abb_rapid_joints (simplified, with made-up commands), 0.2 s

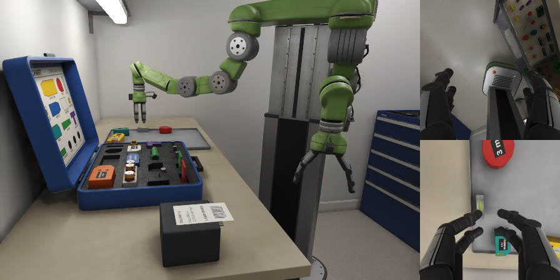R joints 83 29 40 40 127 139 -7, 145 -745 927, 1 1 -100, 64 77 1, 26, tips 18 -21 147, 18 21 147, -18 21 146, -18 -21 147. L joints 7 -44 75 86 71 -161 166, 369 229 905, 0 0 -100, 19 -98 0, 126, tips 18 74 147, 18 -74 147, -18 -74 147, -18 74 147. Torso joints 708. Base. Camera 1199 364 1225, -82 -52 -26, -54 84 3
T_ROB_R: MoveAbsJ [83.5,28.6,39.8,40.1,127.0,139.4,-7.1], v10, fine, tool0;
T_ROB_R: g_MoveTo 26.2;
T_ROB_R: Set_thumb [17.9,-21.0,147.0];
T_ROB_R: Set_index [18.4,21.2,147.1];
T_ROB_R: Set_middle [-18.4,21.0,146.5];
T_ROB_R: Set_ring [-18.4,-21.3,146.6];
T_ROB_L: MoveAbsJ [6.5,-43.6,75.1,85.8,71.4,-160.8,165.9], v10, fine, tool0;
T_ROB_L: g_MoveTo 126.1;
T_ROB_L: Set_thumb [18.4,74.0,146.6];
T_ROB_L: Set_index [18.4,-74.1,146.5];
T_ROB_L: Set_middle [-18.4,-74.1,146.5];
T_ROB_L: Set_ring [-18.4,74.1,146.5];
Set_torso [708.2];
Set_base [0.0,0.0,0.0];

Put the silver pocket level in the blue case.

T_ROB_R: MoveAbsJ [85.5,30.1,35.5,41.1,129.4,134.9,-3.6], v150, fine, tool0;
T_ROB_R: g_MoveTo 26.7;
T_ROB_R: Set_thumb [17.8,-21.1,147.0];
T_ROB_R: Set_index [18.4,21.3,147.0];
T_ROB_R: Set_middle [-18.4,21.8,146.4];
T_ROB_R: Set_ring [-18.4,-21.4,146.5];
T_ROB_L: MoveAbsJ [6.5,-43.5,75.0,85.8,71.3,-160.8,165.9], v10, fine, tool0;
Set_base [-0.1,-0.1,0.0];
